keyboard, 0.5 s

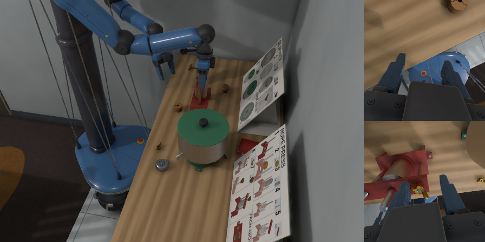R 89 859 1099, 0 100 0, -16 -1 -99, 52. L -75 979 1300, 23 94 -25, -74 0 -68, 64. Base. Camera 1083, 0 71 70, 100 0 0

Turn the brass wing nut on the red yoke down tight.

R> a6 f1 s31 e2 x1
